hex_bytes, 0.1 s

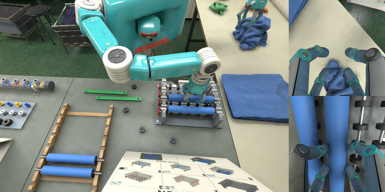R 196 552 364, 0 100 0, 76 0 65, 39, tips 0 -26 122, 27 0 123, 0 27 123, -27 0 123. L 508 417 732, 0 100 -1, -100 0 9, 42, tips 0 27 123, 27 0 123, 0 -28 123, -27 0 123. Base. Camera 1417, -3 83 56, 100 3 0

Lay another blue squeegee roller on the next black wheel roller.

80080482A800800800CDA800800800800800800800800800800800800800800800800800800AB9800800800800800800800800800800800800800800800
